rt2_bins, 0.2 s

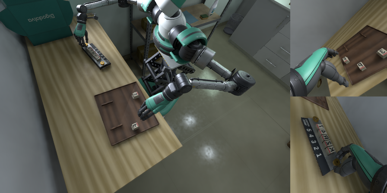R 577 -306 53, -1 1 -100, 59 80 0, 30, tips 15 25 124, 23 69 125, 6 70 125, -10 40 66, -21 40 59. L 383 416 176, 0 -1 -100, -100 1 0, 96, tips 15 12 123, 21 -106 124, 4 -106 125, -13 -107 122, -28 -104 102. Base. Camera 573 638 786, -27 -42 -86, -91 40 9

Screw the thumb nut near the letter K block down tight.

0 128 127 128 128 127 215 176 128 128 128 128 128 128 128 128 128 128 128 128 128 128 128 128 128 128 128 128 128 0 128 128 128 128 128 128 128 128 128 128 128 128 128 128 128 128 128 128
